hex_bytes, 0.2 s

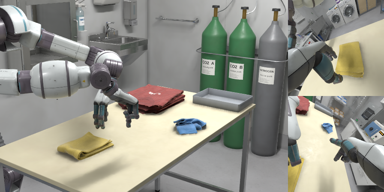R -76 608 1598, 0 100 0, 90 0 44, 0, tips 81 108 104, 24 72 157, 8 54 93. L -189 654 1748, 0 100 -3, 17 3 99, 75, tips 21 -10 153, 30 -105 154, 6 -106 154. Base. Camera 764, 0 29 96, 100 0 0

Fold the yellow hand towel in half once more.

800800800800800800FFF8008008008008008008008008007FF84181280D7EE6505E5800800800800800800800800800800800800
